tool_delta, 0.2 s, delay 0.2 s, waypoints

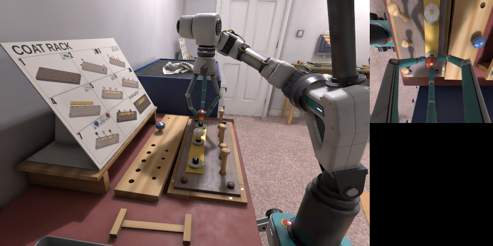R 73 273 686, 0 100 0, -79 0 62, 30, tips 0 -22 199, 20 11 200, -16 10 199. Base. Camera 362, 1 42 91, 100 -3 0

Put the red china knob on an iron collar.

R499502508500500500485t500506499i492494498m507496498 B500500500
